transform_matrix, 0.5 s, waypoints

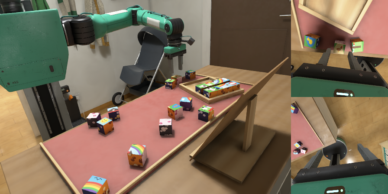R 515 -198 330, 0 0 -100, 0 -100 0, 110. L 264 638 87, -1 1 -100, 18 -98 -1, 54. Base. Camera 1077 73 385, -83 38 -41, 46 88 -11
right matrix: 1.000 -0.001 -0.002 0.515 -0.001 -1.000 -0.002 -0.198 -0.002 0.002 -1.000 0.330; gripper: 0.110
left matrix: 0.984 0.175 -0.013 0.264 0.175 -0.984 0.008 0.638 -0.012 -0.010 -1.000 0.087; gripper: 0.054
base: 0.000 0.000 0.000

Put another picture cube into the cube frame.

right matrix: 1.000 -0.001 -0.001 0.514 -0.001 -1.000 -0.001 -0.199 -0.001 0.001 -1.000 0.330
left matrix: 0.984 0.176 -0.014 0.262 0.176 -0.984 0.007 0.639 -0.013 -0.010 -1.000 0.047
